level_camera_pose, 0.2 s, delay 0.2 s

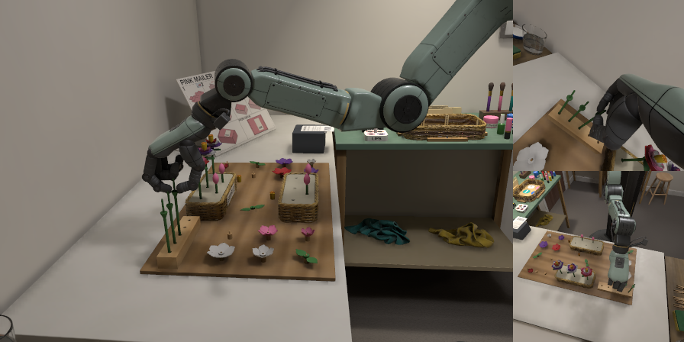R -185 349 860, -5 100 0, -100 -5 4, 1, tips 22 41 128, 25 68 130, 8 52 87, -13 49 77. Base. Camera 1261, -1 34 94, 100 4 0
R454587465495600500400495504001t500500500i500500500m500500500r500500500 B500500500

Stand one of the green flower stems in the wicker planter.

R462579469495600500400495505000t500504499i500497499m500500496r500501496
